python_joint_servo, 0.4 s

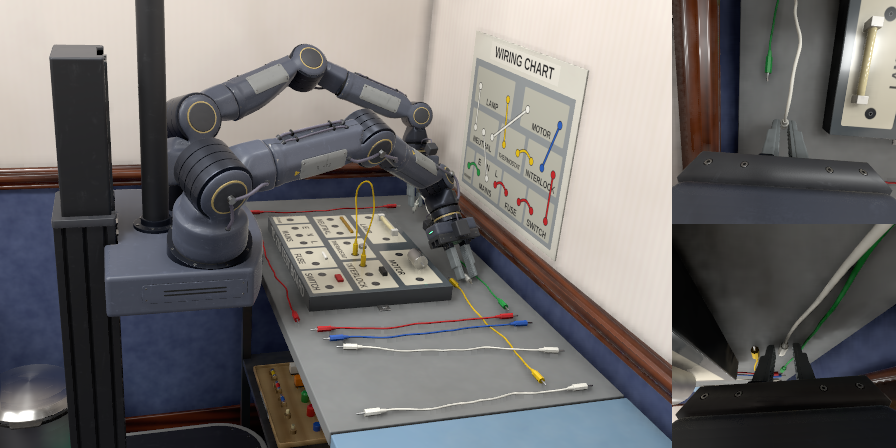R joints -21 91 2 37 -62 80 -57, 641 -70 16, 17 -63 -76, 97 25 0, 24. L joints 21 67 24 49 -33 68 -88, 644 269 61, 0 -21 -98, -100 1 0, 10. Torso joints 534. Base. Camera -104 -1508 750, 27 89 -37, 96 -27 6
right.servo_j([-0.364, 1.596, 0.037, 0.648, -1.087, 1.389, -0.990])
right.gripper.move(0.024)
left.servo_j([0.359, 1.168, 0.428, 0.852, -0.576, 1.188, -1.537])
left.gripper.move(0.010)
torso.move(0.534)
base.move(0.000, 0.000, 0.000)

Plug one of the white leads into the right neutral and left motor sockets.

right.servo_j([-0.363, 1.604, 0.037, 0.639, -1.086, 1.389, -0.993])
right.gripper.move(0.000)
left.servo_j([0.357, 1.171, 0.428, 0.844, -0.575, 1.193, -1.539])
left.gripper.move(0.000)
